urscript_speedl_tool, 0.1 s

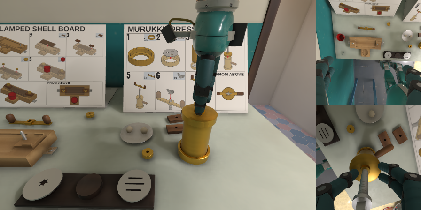R 85 131 258, 0 100 0, 33 0 95, 37, tips 0 -27 145, 12 26 147, -12 27 147. L -367 -164 265, 0 100 0, 100 0 -2, 126, tips 0 75 145, 12 -74 147, -12 -74 147. Base. Head 1 29. Camera 266, 0 48 88, 100 0 0

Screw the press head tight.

speedl(in_tool([0.009, 0.000, 0.004, 0.00, 0.00, -2.24]), a=5) # right
rq_move(181) # right
set_thumb([0.000, 0.000, 0.000]) # right
set_index([0.000, 0.000, 0.000]) # right
set_middle([0.000, 0.000, 0.000]) # right
speedl(in_tool([0.000, 0.000, 0.000, 0.00, 0.00, 0.00]), a=5) # left
rq_move(0) # left
set_thumb([0.000, 0.000, 0.000]) # left
set_index([0.000, 0.000, 0.000]) # left
set_middle([0.000, 0.000, 0.000]) # left
set_base([0.000, 0.000, 0.00])
set_head([0.00, 0.00])
